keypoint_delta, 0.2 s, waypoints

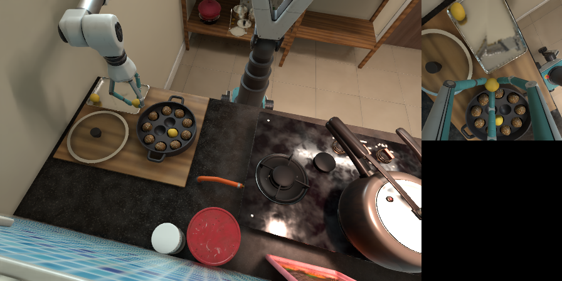R -264 664 500, -1 100 0, 96 1 28, 28, tips 0 -20 199, 18 11 199, -18 11 199. Base. Camera 759, 2 89 46, 100 -2 0

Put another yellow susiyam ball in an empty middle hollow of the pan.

R599507459517500503489499494t500504499i494497498m506497499 B501500500
